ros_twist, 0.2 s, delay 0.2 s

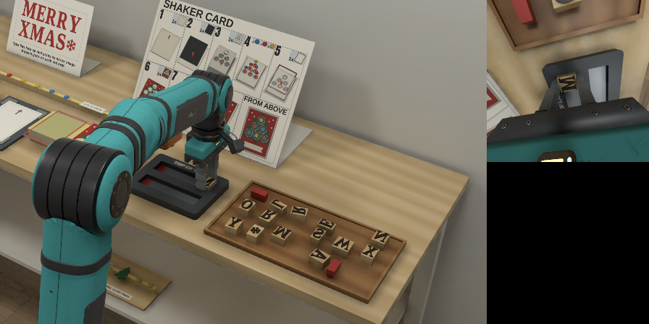R 738 225 833, 0 0 -100, -99 -10 0, 33. Camera -376 -634 1923, 66 45 -59, 59 -81 4

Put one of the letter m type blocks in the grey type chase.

twist: {linear: {x: 0.002, y: -0.005, z: 0.001}, angular: {x: -0.01, y: 0.00, z: 0.00}}
gripper: {position: 0.048}
